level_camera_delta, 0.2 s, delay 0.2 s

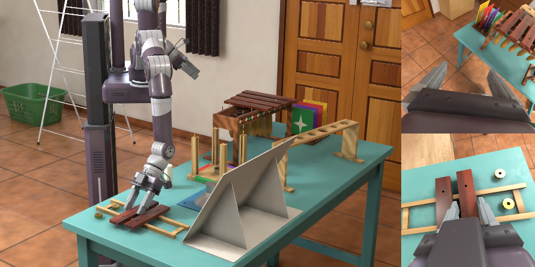R -217 897 1852, -41 75 -52, -80 -1 60, 48. L -22 667 2812, 76 65 -7, -6 -3 -100, 94. Base. Camera 926, 0 32 95, 100 0 0

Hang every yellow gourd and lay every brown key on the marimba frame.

R500502499500500500482 L500500500500500500500 B500500500
